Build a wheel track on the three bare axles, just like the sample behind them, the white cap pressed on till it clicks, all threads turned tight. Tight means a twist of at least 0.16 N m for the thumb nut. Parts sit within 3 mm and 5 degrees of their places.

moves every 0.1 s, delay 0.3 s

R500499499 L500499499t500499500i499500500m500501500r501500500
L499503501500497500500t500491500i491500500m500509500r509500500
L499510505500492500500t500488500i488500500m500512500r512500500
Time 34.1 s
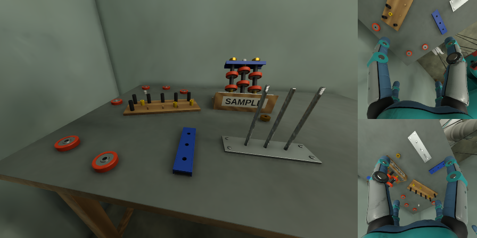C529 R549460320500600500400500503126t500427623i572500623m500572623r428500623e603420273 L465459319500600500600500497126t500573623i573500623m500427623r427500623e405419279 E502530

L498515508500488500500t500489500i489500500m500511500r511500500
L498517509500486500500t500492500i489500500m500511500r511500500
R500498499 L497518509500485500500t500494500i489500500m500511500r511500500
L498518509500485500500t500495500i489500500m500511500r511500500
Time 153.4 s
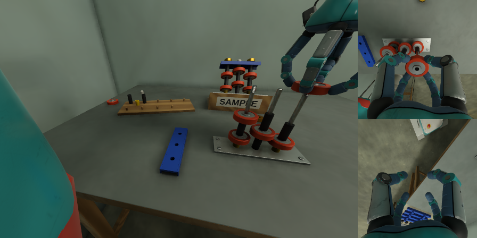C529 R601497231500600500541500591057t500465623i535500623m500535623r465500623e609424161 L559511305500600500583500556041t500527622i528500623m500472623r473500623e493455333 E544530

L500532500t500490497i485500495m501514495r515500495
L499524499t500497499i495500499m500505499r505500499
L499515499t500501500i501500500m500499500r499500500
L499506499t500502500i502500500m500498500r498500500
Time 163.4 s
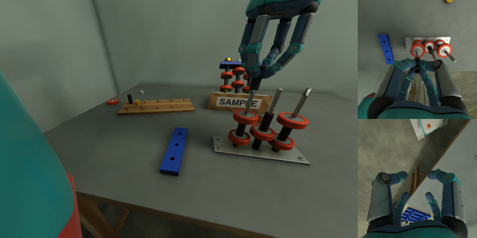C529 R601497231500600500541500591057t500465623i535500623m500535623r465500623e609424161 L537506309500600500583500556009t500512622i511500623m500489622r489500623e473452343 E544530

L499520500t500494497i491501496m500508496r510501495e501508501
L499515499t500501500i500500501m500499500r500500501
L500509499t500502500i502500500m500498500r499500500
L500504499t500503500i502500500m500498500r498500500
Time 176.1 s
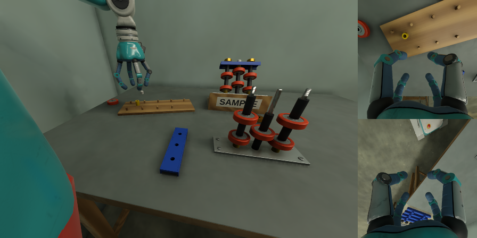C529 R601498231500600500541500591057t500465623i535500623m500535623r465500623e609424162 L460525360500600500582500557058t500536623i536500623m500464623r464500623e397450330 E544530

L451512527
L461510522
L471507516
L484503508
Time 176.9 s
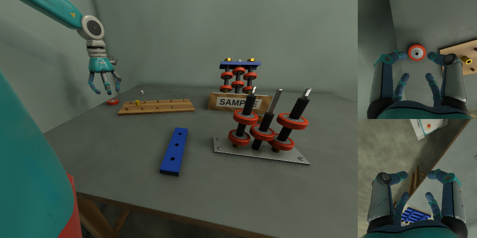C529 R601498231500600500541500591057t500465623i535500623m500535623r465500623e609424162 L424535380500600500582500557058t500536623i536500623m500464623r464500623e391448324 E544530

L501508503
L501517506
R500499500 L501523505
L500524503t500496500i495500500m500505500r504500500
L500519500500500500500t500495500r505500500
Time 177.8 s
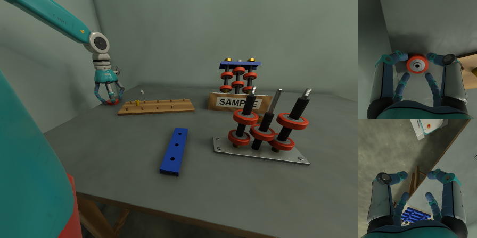C529 R601498231500600500541500591057t500465623i535500623m500535623r465500623e609424162 L424547382500600500582500557052t500533623i533500623m500467623r467500623e395454329 E544530

L500497499t500498499i498500499m500502499r502500499
L502487498t500494498i490500497m500510497r509500497
L507475496t500488495i483500493m500518493r516500493
L518467488t500485494i479500491m500521491r520500492
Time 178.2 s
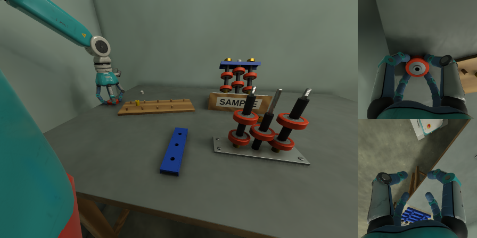C529 R601498231500600500541500591057t500465623i535500623m500535623r465500623e609424162 L424549383500600500582500557044t500528624i529500624m500471624r471500624e395454330 E544530

L531465480
L542469474
L548474471
L551478468
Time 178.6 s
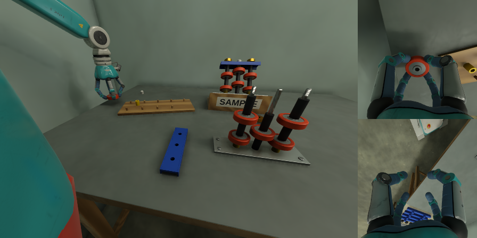C529 R601498231500600500541500591057t500465623i535500623m500535623r465500623e609424162 L428540380500600500582500557041t500527623i527500623m500472623r473500622e393451327 E544530

L553481467
L553482467
L553483468
L552483468e527509522
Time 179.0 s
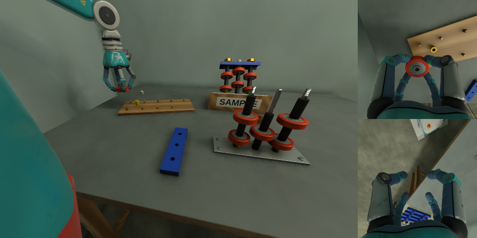C529 R601498231500600500541500591057t500465623i535500623m500535623r465500623e609424162 L445530370500600501582500557041t500527623i527500623m500473623r473500622e394449327 E544530

L552483467e532507523
L553482467
L553482467
L553482468
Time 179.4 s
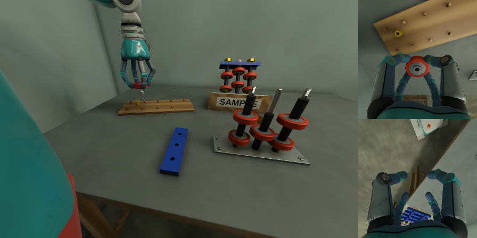C529 R601498231500600500541500591057t500465623i535500623m500535623r465500623e609424162 L470522354500600500582500557041t500527623i527500623m500473623r473500622e402452335 E544530

L552483468
L552483467
L552482467e561499508
L553482467e563494502
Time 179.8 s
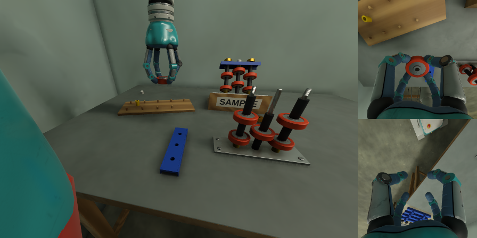C529 R601498231500600500541500591057t500465623i535500623m500535623r465500623e609424162 L490515342500600500582500557041t500527623i527500623m500473623r473500622e421456345 E544530

L553483467
L553484467
L552486467
L548490469
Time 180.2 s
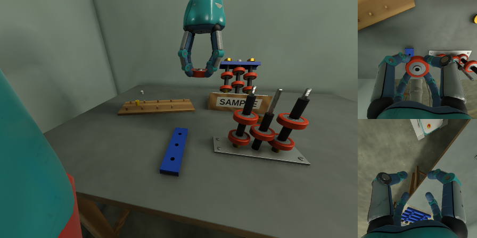C529 R601498231500600500541500591057t500465623i535500623m500535623r465500623e609424161 L513508328500600500582500557041t500527623i527500623m500473623r473500622e447456349 E544530

L543496473
L531505480
L519512487
L508512494
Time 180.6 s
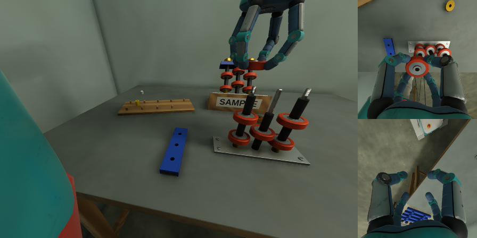C529 R601498231500600500541500591057t500465623i535500623m500535623r465500623e609424162 L536503314500600500582501557041t500527623i527500623m500473623r473500622e473454343 E544530

L502508498
L499504499
hold
hold
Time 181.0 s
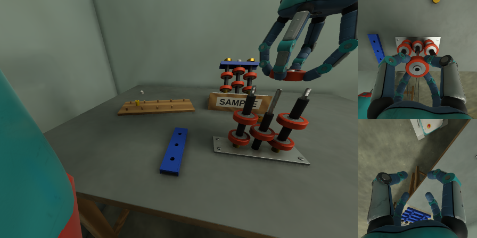C529 R601498231500600500541500591057t500465623i535500623m500535623r465500623e609424162 L548506307500600500582500557041t500527623i527500623m500473623r473500622e483456339 E544530

hold
L499499501
L499500501
L500502501
L500504500
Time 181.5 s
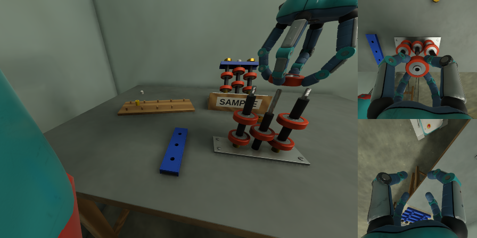C529 R601498231500600500541500591057t500465623i535500623m500535623r465500623e609424162 L548508307500600500582500557041t500527623i527500623m500473623r473500622e483457339 E544530

L499505500
L499504499
L499504499
L500503499
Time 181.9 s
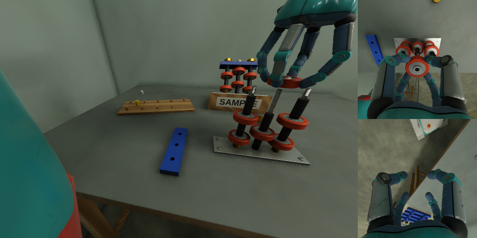C529 R601498231500600500541500591057t500465623i535500623m500535623r465500623e609424162 L548509307500600500582500557041t500527623i527500623m500473623r473500622e483458339 E544530

hold
hold
L499499500
L499506500
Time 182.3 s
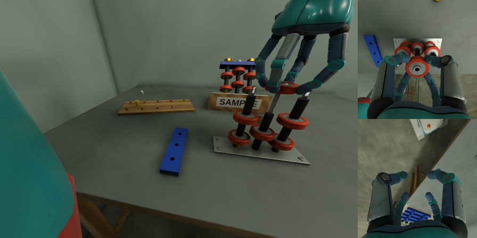C529 R601498231500600500541500591057t500465623i535500623m500535623r465500623e609424162 L548511307500600500582500557041t500527623i527500623m500473623r473500622e483459339 E544530

L499514500
L499518499
L499518499t500490496i485500495m500515494r514500495
L499516499t500496499i495500499m500505499r505500499
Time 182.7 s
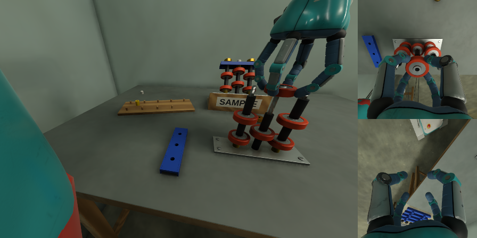C529 R601498231500600500541500591057t500465623i535500623m500535623r465500623e609424162 L548514307500600500582500557041t500527623i527500623m500473623r473500622e483460340 E544530

L500512499t500501500i501500500m500499500r499500500
L500507499t500502500i502500500m500498500r498500500
L499501500t500503500i503500500m500497500r497500500
L499488500t500504500i504500500m500496500r496500500
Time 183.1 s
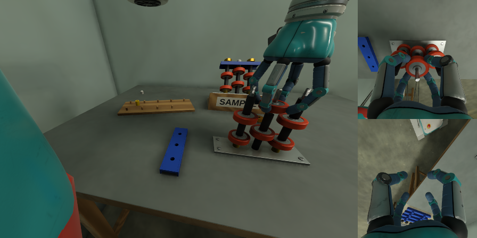C529 R601498231500600500541500591057t500465623i535500623m500535623r465500623e609424162 L548521307500600500582500557042t500528623i528500623m500472623r472500623e483464340 E544530

L499475500t500506500i505500500m500495500r495500500
L499463500
L496458501t500495500i495500500m500505500r504500500
L485464509t500488500i488500500m500512500r512500500
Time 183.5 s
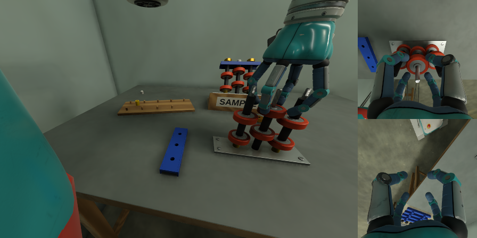C529 R601498231500600500541500591057t500465623i535500623m500535623r465500623e609424161 L548520307500600500582500557050t500532623i532500623m500468623r468500623e483464340 E544530

L471476519t500488500i488500500m500512500
L457489529t500494500i494500500m500506500r506500500
L448499534t500495498i492500497m500508497r507500497
L445507536t500497500i496500500m500504500r503500500
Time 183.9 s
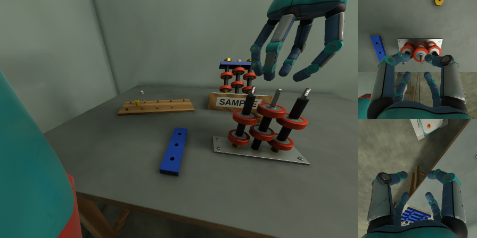C529 R601498231500600500541500591057t500465623i535500623m500535623r465500623e609424162 L544505310500600500582500557040t500526623i527500624m500473624r473500623e480456341 E544530

L445512536t500497499i495500498m500505498r504500499
L445515536t500493498i490500496m500510496r510500497e435503504
L445517536t500499500i499500500m500501500r501500500e436501498
L446519536t500496499i494500498m500506498r505500498e440499492
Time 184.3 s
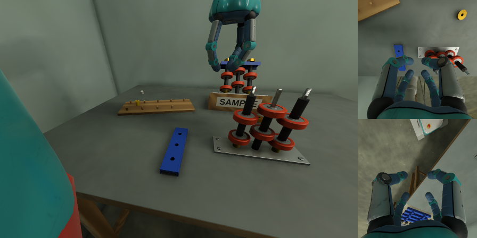C529 R601498231500600500541500591057t500465623i535500623m500535623r465500623e609424162 L523506325500600500582500557026t500520623i519500622m500480623r479500622e457456348 E544530

L447521536t500503501i505500502m500495502r496500502
L448520535t500502501i505500502m500496502r497500502
L447520535
L447521536t500501501
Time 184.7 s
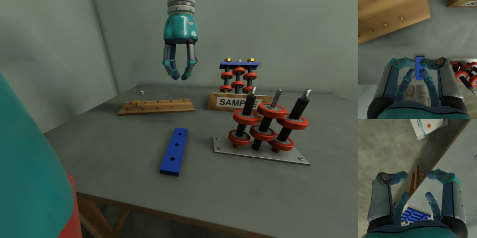C529 R601498231500600500541500591057t500465623i535500623m500535623r465500623e609424162 L499514341500600500582500557017t500516622i514500621m500486621r484500621e430456347 E544530

L447520536i501500501
L450519534
L453518531
L462515525
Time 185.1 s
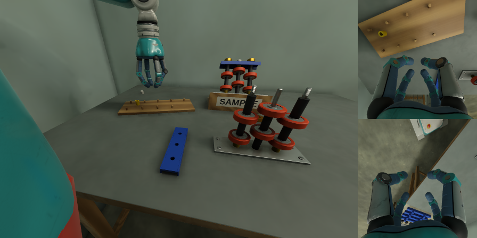C529 R601497231500600500541500591057t500465623i535500623m500535623r465500623e609424161 L477523356500600500582500557024t500519623i519500623m500481623r481500623e409455340 E544530

L472510519
L485504510
hold
L500499499
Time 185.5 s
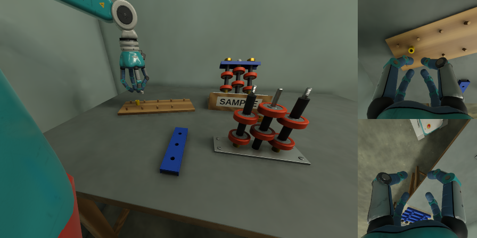C529 R601497231500600500541500591057t500465623i535500623m500535623r465500623e609424161 L458531369500600500582500557024t500519623i520500623m500481623r481500623e400454333 E544530

L500499499
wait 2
L501508503
L502518505
L501524505
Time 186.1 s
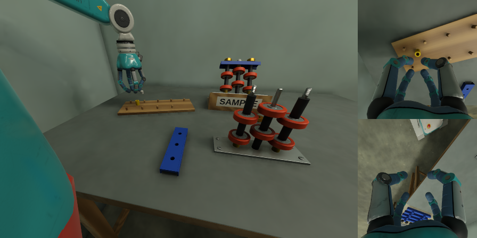C529 R601497231500600500541500591057t500465623i535500623m500535623r465500623e609424161 L456532370500600500582500557024t500519623i520500623m500481623r481500623e399453332 E544530

L500523503t500496500i495500500m500503500r504500500
L500518500t500495500m500504500
L499513499t500495500i494500500m500504500r505500500
L499507500t500495500i494500500m500505500r505500500
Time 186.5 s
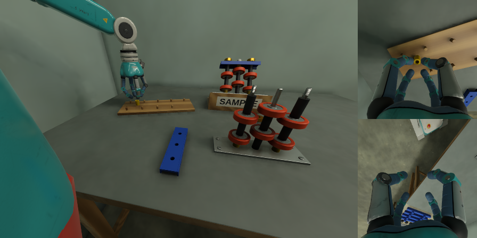C529 R601497231500600500541500591057t500465623i535500623m500535623r465500623e609424161 L456540372500600500582500557024t500519623i519500623m500481623r481500623e401456334 E544530

Lt500495500i494500500m500505500r505500500
L500499499t500495500i494500499m500503500r503500500
L500497499t500496497i492500495m500507496r507500496
L500487499t500491494i485500491m500515492r515500492
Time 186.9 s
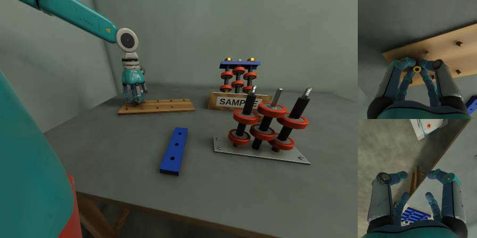C529 R601497231500600500541500591057t500465623i535500623m500535623r465500623e609424161 L456545372500600500582500557014t500513623i513500624m500486623r486500623e402459336 E544530

L503474498t500487491i480500487m500520487r520500487
L512464491i481500488m500519488r519500488
L523461483t500488493m500518489
L534464475r518500489e510492505
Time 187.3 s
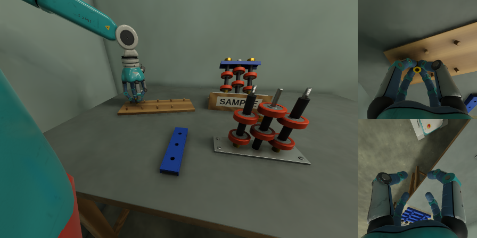C529 R601497231500600500541500591057t500465623i535500623m500535623r465500623e609424161 L456543372500600500582500557011t500511623i511500623m500487623r487500623e402458335 E544530

L543469469
L548475466
L548479465
L548480465
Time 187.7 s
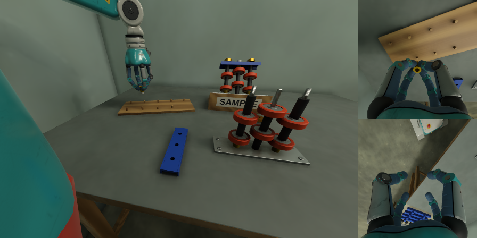C529 R601498231500600500541500591057t500465623i535500623m500535623r465500623e609424162 L468527364500600500582500557009t500511622i511500623m500488622r488500622e403455335 E544530

L549480464
L549481464e547502516
L549481464e551500513
L549481465e555497509
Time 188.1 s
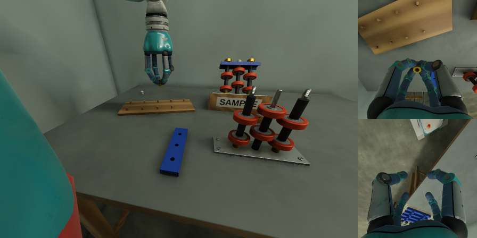C529 R601498231500600500541500591057t500465623i535500623m500535623r465500623e609424162 L489518349500600500582500557009t500511622i511500623m500488622r488500622e415457342 E544530

L549481465
L549480465
L549481464
L549483464
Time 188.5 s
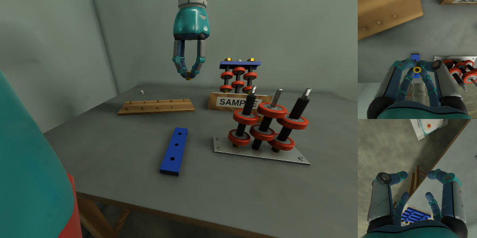C529 R601498231500600500541500591057t500465623i535500623m500535623r465500623e609424162 L510510334500600500582500557009t500511622i511500623m500488622r488500622e436457348 E544530

L548485464
L545490467
L540496471
L529505479
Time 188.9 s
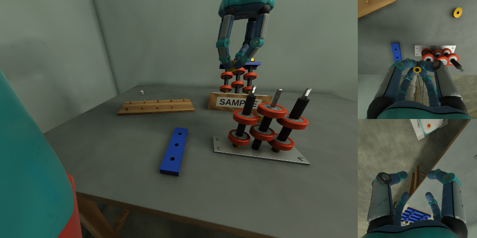C529 R601498231500600500541500591057t500465623i535500623m500535623r465500623e609424162 L529503321500600500582500557009t500511622i511500623m500488622r488500622e462455347 E544530

L517511486
L507512494
L502509498
hold
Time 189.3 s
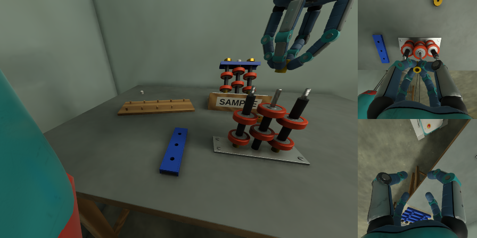C529 R601498231500600500541500591057t500465623i535500623m500535623r465500623e609424162 L547503308500600500582501557009t500511622i511500623m500488622r488500622e481454340 E544530

L499500499
hold
hold
L499500500
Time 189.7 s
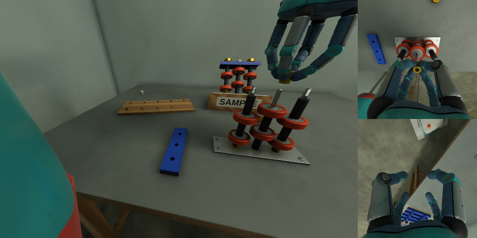C529 R601498231500600500541500591057t500465623i535500623m500535623r465500623e609424162 L548506307500600500582500557009t500511622i511500623m500488622r488500622e483457339 E544530

L499501501
L499502501
L499503500
L499504499
L499505499
L500505500
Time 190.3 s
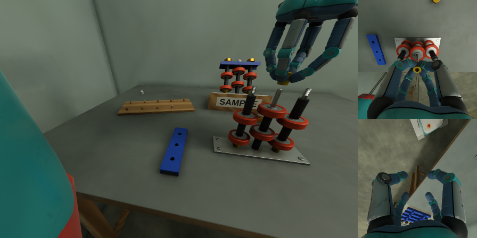C529 R601498231500600500541500591057t500465623i535500623m500535623r465500623e609424162 L548507307500600500582500557009t500511622i511500623m500488622r488500622e483457339 E544530

L500504500
L499503499
hold
hold
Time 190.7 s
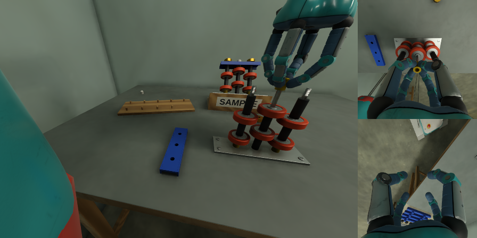C529 R601498231500600500541500591057t500465623i535500623m500535623r465500623e609424162 L548509307500600500582500557009t500511622i511500623m500488622r488500622e483458339 E544530

hold
L499507500
L499515500t500491495i486500492m500514492r514500492
L500516499t500497499i495500498m500505498r505500498
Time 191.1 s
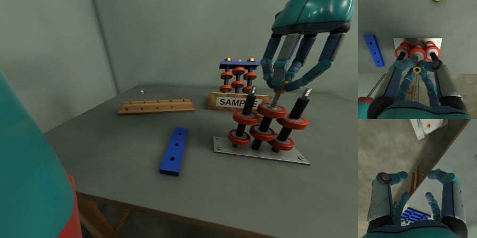C529 R601498231500600500541500591057t500465623i535500623m500535623r465500623e609424162 L548511307500600500582500557009t500511622i511500623m500488622r488500622e483459339 E544530

L499512499t500501500i501500500m500499500r499500500
L499507499t500502500i502500500m500498500r498500500
L499500499t500503499i503500499m500497499r497500499
L500489499t500504500i504500500m500496500r496500500
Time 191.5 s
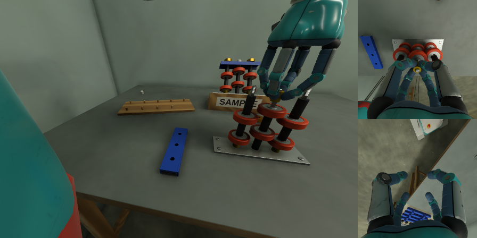C529 R601498231500600500541500591057t500465623i535500623m500535623r465500623e609424161 L548516307500600500582500557010t500511623i512500623m500487622r488500623e483462340 E544530

L499478499501501500500t500505500i505500500m500496500r496500500
L497469498501506500500m500497501
L493466495500511500500t500504500i505500500m500496500r496500500
L485473489500517500500t500512500i512500500m500488500r488500500
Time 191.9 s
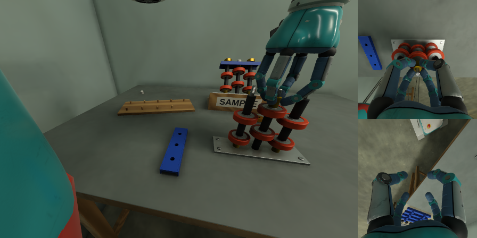C529 R601498231500600500541500591057t500465623i535500623m500535623r465500623e609424161 L548517307500600500582500557017t500515622i515500623m500484622r484500622e483462340 E544530

L476485483500523500500t500519500i520500500m500481500r481500500
L470497483500525500500t500522500i522500500m500478500r478500500
L467506487500525500500m500484500
L467512493499525501500i509500500
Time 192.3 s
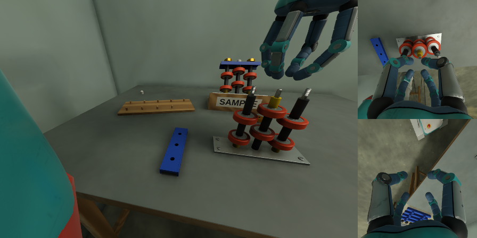C529 R601498231500600500541500591057t500465623i535500623m500535623r465500623e609424162 L545505305500600501590500543030t500522623i521500623m500479623r479500623e482456340 E544530

L468516498499526501500r496500500
L470519502500526500500
L470521504500525500500
L471521506500525500500e475510507
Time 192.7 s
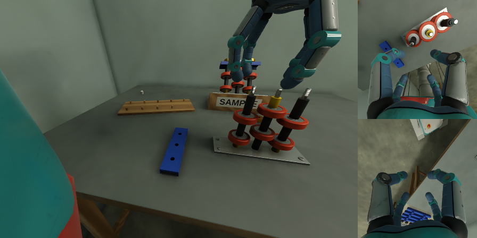C529 R601498231500600500541500591057t500465623i535500623m500535623r465500623e609424162 L534505300500600501599499512070t500543623i541500623m500459623r459500623e474457343 E544530

L472521507500525500500
L472522507500525501500
L473522508499526501500
L473522509499526500500
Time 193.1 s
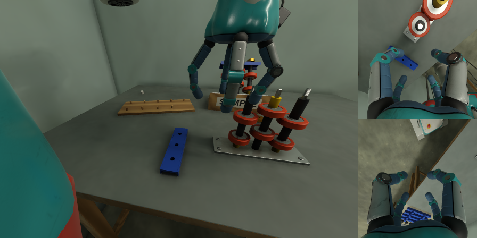C529 R601498231500600500541500591057t500465623i535500623m500535623r465500623e609424162 L519516301500600501595500470073t500544623i543500623m500457623r457500623e463462347 E544530

L473522509500525500500
L475520508500523500500
L479517506500520500500
L488509503500512500500
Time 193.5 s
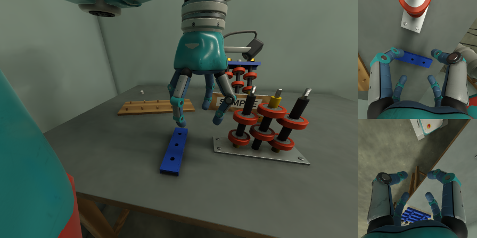C529 R601498231500600500541500591057t500465623i535500623m500535623r465500623e609424162 L509524304500600500580500440074t500544623i543500623m500457623r457500623e451467350 E544530

L496502501
hold
hold
L500510500
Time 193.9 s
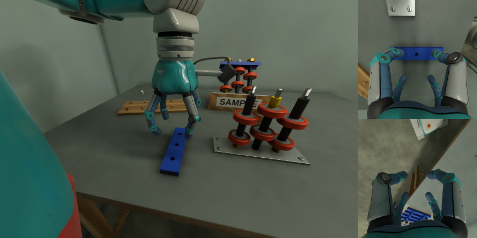C529 R601498231500600500541500591057t500465623i535500623m500535623r465500623e609424162 L499533308500600500557500418074t500544623i543500623m500457623r457500623e441470350 E544530

L501521500
L501528500
L501528500t500496500i496500499m500504500r504500500
L500523499t500495500i495500499m500505500r505500500
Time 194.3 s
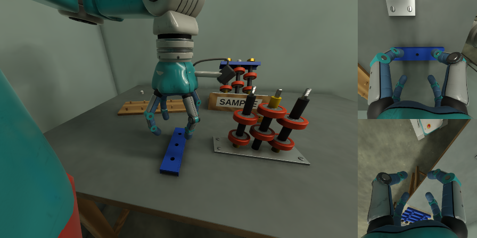C529 R601498231500600500541500591057t500465623i535500623m500535623r465500623e609424162 L499535308500600500556500417074t500544623i543500623m500457623r457500623e441471350 E544530

L499515499t500495500i495500500e502507499
L499508500t500495500i495500500m500505500r505500500
Lt500495500i496500500m500505500r505500500
Lt500495500i496500500m500505500r505500500
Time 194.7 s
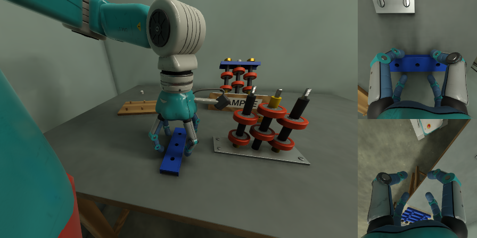C529 R601498231500600500541500591057t500465623i535500623m500535623r465500623e609424162 L500546308500600500556500417068t500541623i541500623m500459623r459500623e442479349 E544530

Lt500495500i496500500m500505500r505500500
L500498499t500501500i496500500m500499500r505500500
Lt500499500i499500500m500501500r501500500
Lt500494498i492500498m500509498r508500498
